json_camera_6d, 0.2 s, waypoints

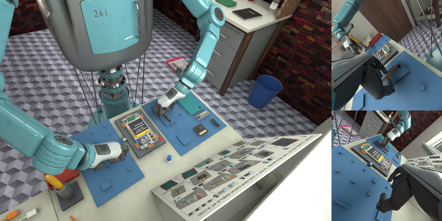R -175 169 598, -9 63 77, 86 -35 38, 25, tips 16 19 106, 17 74 107, 7 44 74. L -9 12 797, -13 65 75, 80 -38 46, 7, tips 17 -31 106, 18 -63 108, 7 -43 74. Base. Camera 641, 9 -63 -77
{"right": {"position": [-0.175, 0.169, 0.598], "rotation": [-0.507, -0.697, 0.507, 0.857, -0.349, 0.379], "gripper": 0.025, "thumb": [0.016, 0.019, 0.106], "index": [0.017, 0.074, 0.107], "middle": [0.007, 0.044, 0.074]}, "left": {"position": [-0.009, 0.012, 0.797], "rotation": [-0.583, -0.663, 0.469, 0.802, -0.378, 0.463], "gripper": 0.007, "thumb": [0.017, -0.031, 0.106], "index": [0.018, -0.063, 0.108], "middle": [0.007, -0.043, 0.074]}, "base": [0.000, 0.000, 0.000]}

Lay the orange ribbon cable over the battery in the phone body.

{"right": {"position": [-0.175, 0.169, 0.598], "rotation": [-0.507, -0.697, 0.507, 0.857, -0.349, 0.378], "gripper": 0.024, "thumb": [0.016, 0.020, 0.107], "index": [0.016, 0.074, 0.107], "middle": [0.007, 0.044, 0.074]}, "left": {"position": [-0.010, 0.016, 0.803], "rotation": [-0.580, -0.664, 0.472, 0.803, -0.371, 0.466], "gripper": 0.007, "thumb": [0.018, -0.031, 0.106], "index": [0.018, -0.063, 0.108], "middle": [0.007, -0.043, 0.074]}, "base": [0.000, 0.000, 0.001]}
